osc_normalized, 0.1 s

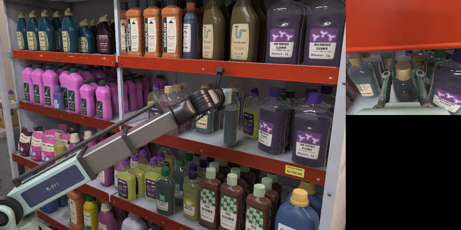R 676 -514 1311, 100 0 -1, 0 -100 -1, 31. Base. Camera -413 -1030 1530, 78 57 -25, 59 -81 0

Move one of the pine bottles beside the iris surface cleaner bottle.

[-0.018, -0.040, 0.010, 0.001, 0.003, -0.177, 0.55, 0.000, 0.000, 0.000]
